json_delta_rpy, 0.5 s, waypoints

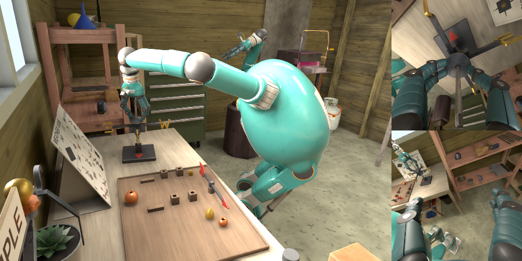R 286 -295 361, 70 51 -50, 48 -85 -21, 126, tips 0 -75 146, 12 74 147, -12 74 147. L 531 372 179, 0 -12 -99, 100 0 1, 35, tips 0 27 146, 12 -25 147, -12 -25 147. Base. Camera 20 1261 525, 26 -89 -37, -96 -29 2

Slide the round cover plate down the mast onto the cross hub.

{"right": {"position": {"x": -0.2, "y": -0.1, "z": 0.1}}, "left": {"position": {"x": 0.3, "y": 0.0, "z": -5.4}, "grip": 0.16, "thumb": {"thumb_x": 0.0, "thumb_y": -28.8, "thumb_z": -11.9}, "index": {"index_x": 0.0, "index_y": 22.0, "index_z": -7.3}, "middle": {"middle_x": 0.0, "middle_y": 22.0, "middle_z": -8.0}}, "base": {"forward": -0.1, "left": -0.3, "turn_left": 0.0}}
